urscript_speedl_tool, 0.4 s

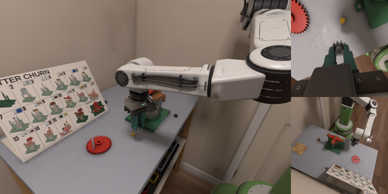R -10 368 464, -1 100 0, 76 1 65, 21. Base. Camera 472, 3 46 89, 100 -6 0

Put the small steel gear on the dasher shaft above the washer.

speedl(in_tool([0.042, 0.122, -0.179, 0.00, 0.00, 0.48]), a=5)
rq_move(255)
set_base([0.000, 0.000, 0.000])
